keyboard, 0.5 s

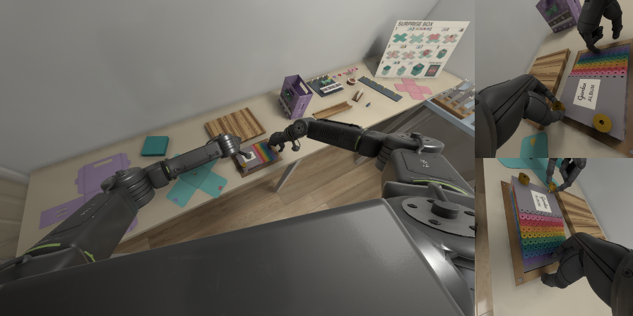R 184 652 424, 11 99 -5, -91 12 40, 21, tips 13 16 104, 13 62 106, 5 36 63, -9 33 56, -18 33 50. L -3 612 387, 0 100 0, -23 0 -97, 7, tips 12 -26 104, 13 -54 105, 5 -38 53, -9 -36 47, -18 -35 43. Base. Head -12 60. Camera 1472, 0 87 50, 100 0 0

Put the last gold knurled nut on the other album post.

R> z2 L> d2 f12 s1 e1 x7
